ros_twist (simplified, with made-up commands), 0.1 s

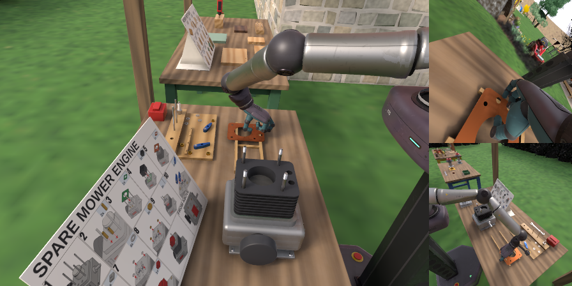R 401 -374 9, 0 4 -100, -100 2 0, 25, tips 16 19 107, 17 75 107, 6 44 70, -10 40 62, -21 40 56. Base. Camera 530 558 628, 3 -81 -59, -100 -6 3

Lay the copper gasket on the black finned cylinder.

twist: {linear: {x: -0.001, y: -0.005, z: 0.082}, angular: {x: 0.00, y: 0.00, z: 0.00}}
gripper: {position: 0.011}
thumb: {thumb_x: 0.000, thumb_y: 0.000, thumb_z: 0.000}
index: {index_x: 0.000, index_y: 0.000, index_z: 0.000}
middle: {middle_x: 0.000, middle_y: 0.000, middle_z: 0.000}
ring: {ring_x: 0.000, ring_y: 0.000, ring_z: 0.000}
little: {little_x: 0.000, little_y: 0.000, little_z: 0.000}
cmd_vel: {linear: {x: 0.000, y: 0.000}, angular: {z: 0.00}}
